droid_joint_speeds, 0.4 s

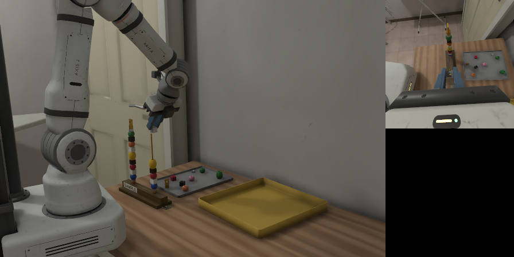R joints -10 4 132 46 57 57, 376 191 278, -14 59 -80, 98 22 -1, 17. Torso joints 511. Base. Camera -159 -1109 614, 45 86 -24, 88 -47 -3

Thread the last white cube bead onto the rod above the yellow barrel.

[-0.06, 0.00, 0.01, 0.03, -0.04, 0.03, 0.88, 0.000, 0.000, 0.000, 0.000]
